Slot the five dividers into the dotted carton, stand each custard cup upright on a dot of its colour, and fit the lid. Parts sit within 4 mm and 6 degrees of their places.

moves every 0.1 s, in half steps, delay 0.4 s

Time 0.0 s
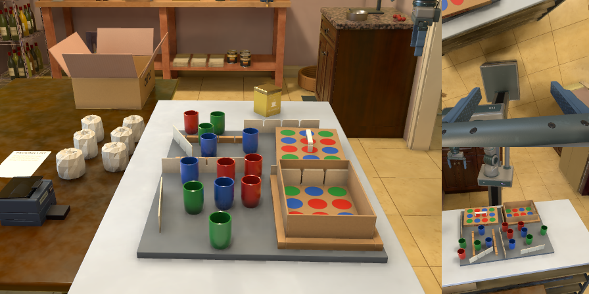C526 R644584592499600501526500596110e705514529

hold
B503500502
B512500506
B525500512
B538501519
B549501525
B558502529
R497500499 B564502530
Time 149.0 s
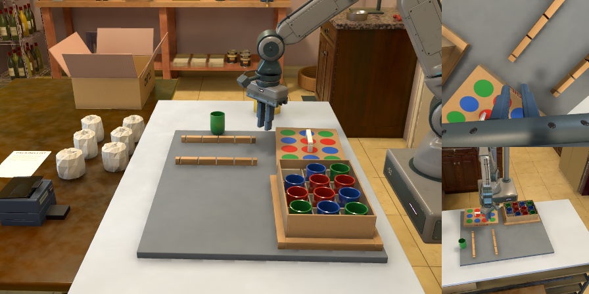C526 R525628552496600503432495573017e601526542

R435502594
R437508589
R443514582
R458516561
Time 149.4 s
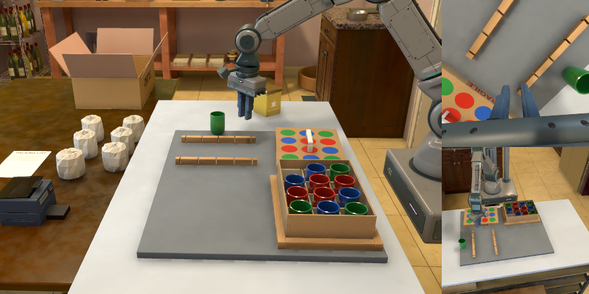C526 R512628572496600503432495573017e591536552

R472516538
R487508516
hold
hold
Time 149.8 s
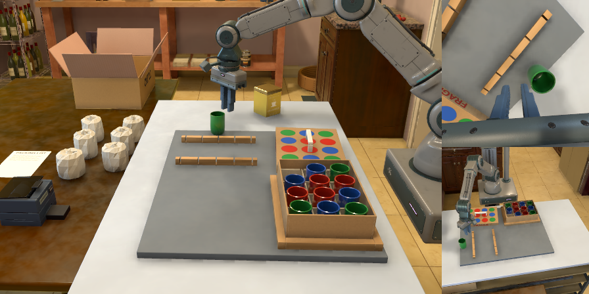C526 R501629588497600503432495573017e583546559

R502500499
R500504500
R500522500
R503540501500498500500
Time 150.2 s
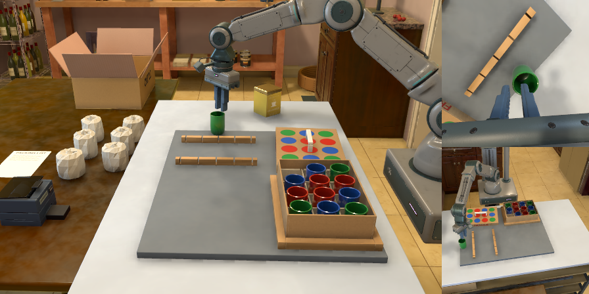C526 R498631593496600503432495573017e580551561

R503546501
R503538501
R502524499
hold
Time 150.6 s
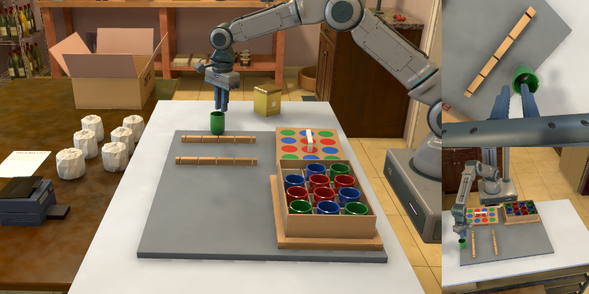C526 R498634593496600503432495573017e580552562

hold
hold
R500500500500500500497
hold
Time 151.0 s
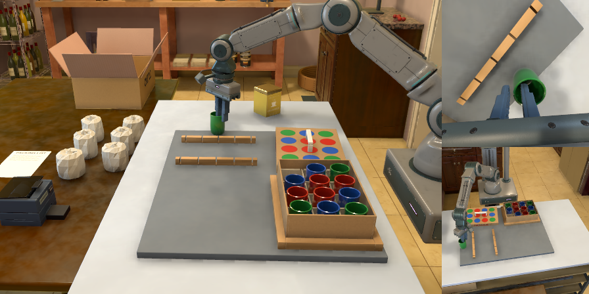C526 R498641593496600503431495573017e579554562

R500500500500500500497
R500498500500500500497
R500498500500500500497
hold
R500500500500500500497
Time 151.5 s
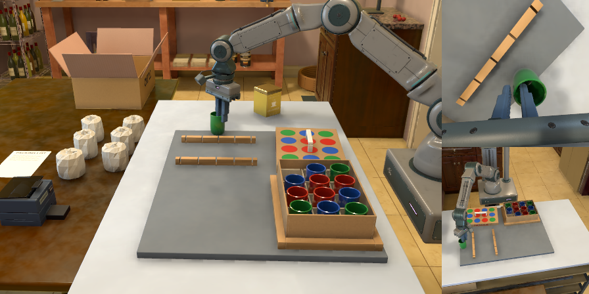C526 R498641593496600503431495573014e579554562

hold
hold
hold
R500490500
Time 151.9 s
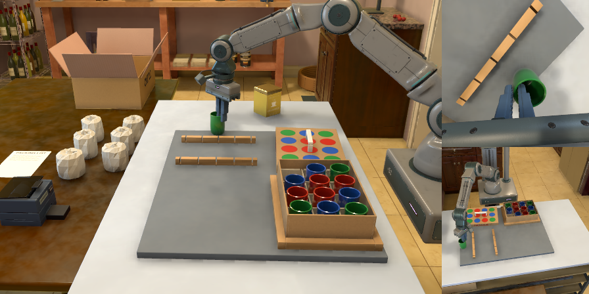C526 R498640593496600503431495573005e579554562

R500470500500500500507
R500438500
R499408498
R505396487
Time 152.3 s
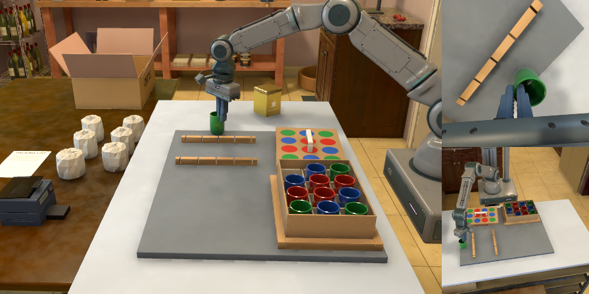C526 R498640593496600503431495573005e579554562

R518404464
R534434436
R547468411
R553492398
